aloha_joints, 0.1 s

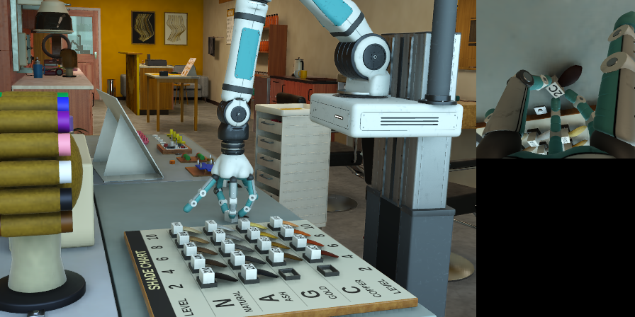R joints -8 39 132 -1 9 -110, 412 49 30, 0 0 -100, -48 88 0, 33, tips 0 -25 146, 111 -36 131, 15 20 147, -14 20 147, -113 -36 129. Torso joints 835. Base. Camera 684 1479 433, -19 -96 -18, -98 19 2
[-0.138, 0.679, 2.305, -0.011, 0.157, -1.923, 0.21, 0.000, -0.025, 0.146, 0.111, -0.036, 0.131, 0.015, 0.020, 0.147, -0.014, 0.020, 0.147, -0.113, -0.036, 0.129, 0.835, 0.000, 0.000, 0.000]

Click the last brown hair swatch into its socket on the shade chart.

[-0.136, 0.688, 2.304, -0.012, 0.149, -1.925, 0.19, 0.000, -0.023, 0.146, 0.113, -0.036, 0.129, 0.014, 0.019, 0.147, -0.014, 0.019, 0.147, -0.112, -0.037, 0.129, 0.835, 0.000, 0.000, 0.000]
